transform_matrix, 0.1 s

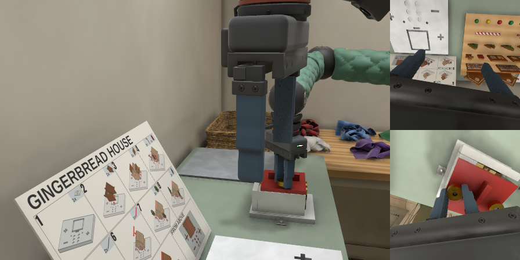R 608 112 97, 0 0 -100, 74 -68 0, 27. L 519 631 346, 0 0 -100, 0 100 0, 110. Base. Camera 436 968 453, 42 -87 -25, -90 -43 -2
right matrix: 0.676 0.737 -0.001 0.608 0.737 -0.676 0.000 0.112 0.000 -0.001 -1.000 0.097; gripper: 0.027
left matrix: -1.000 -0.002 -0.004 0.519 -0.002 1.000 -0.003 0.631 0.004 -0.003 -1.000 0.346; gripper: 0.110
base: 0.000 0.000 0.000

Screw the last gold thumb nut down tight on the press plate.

right matrix: 0.943 0.332 -0.002 0.609 0.332 -0.943 0.000 0.112 -0.002 0.000 -1.000 0.098; gripper: 0.018
left matrix: -1.000 -0.002 -0.004 0.519 -0.002 1.000 -0.004 0.631 0.004 -0.004 -1.000 0.347
